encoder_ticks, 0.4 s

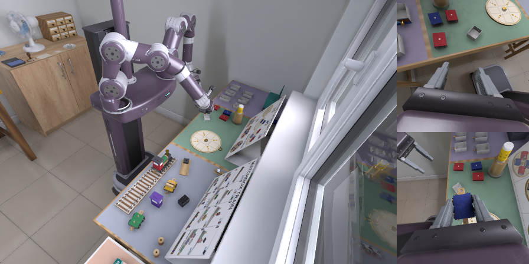R joints -38 11 77 54 -106 -39 -122, 340 199 164, -10 69 -72, 99 14 0, 47. L joints 99 38 41 102 57 42 -2, 153 410 75, 62 -29 -73, -43 -90 0, 64. Torso joints 718. Base. Camera 737 -719 891, -32 66 -68, 86 50 9
1620,2168,2928,2668,846,1605,658,47,3176,2482,2520,3207,2697,2530,2022,64,718,0,0,2048

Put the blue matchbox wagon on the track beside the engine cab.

1645,2179,2947,2655,850,1557,602,42,3176,2482,2520,3207,2697,2530,2021,64,718,0,0,2048
